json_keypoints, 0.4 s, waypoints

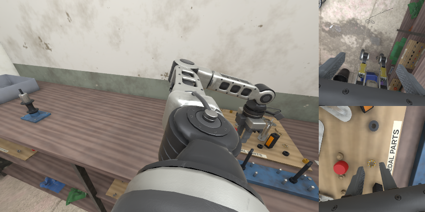R -172 -577 46, 0 -1 -100, -21 98 0, 32. L 452 108 357, 0 0 -100, 0 -100 0, 110. Base. Head -74 32. Camera 64 -86 455, 23 -82 -52, -96 -27 0
{"right": {"points": [-172.1, -576.3, 165.9, -166.9, -602.5, 46.1, -178.0, -551.4, 45.8]}, "left": {"points": [452.3, 108.2, 477.0, 452.5, 43.1, 357.1, 452.3, 173.1, 357.0]}, "base": [0.0, 0.0, 0.000], "head": [-1.299, 0.550]}

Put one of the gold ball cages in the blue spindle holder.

{"right": {"points": [-172.3, -576.5, 138.1, -167.0, -602.7, 18.3, -178.1, -551.6, 18.0]}, "left": {"points": [452.1, 107.9, 477.2, 452.3, 42.8, 357.2, 452.1, 172.8, 357.1]}, "head": [-1.297, 0.550]}
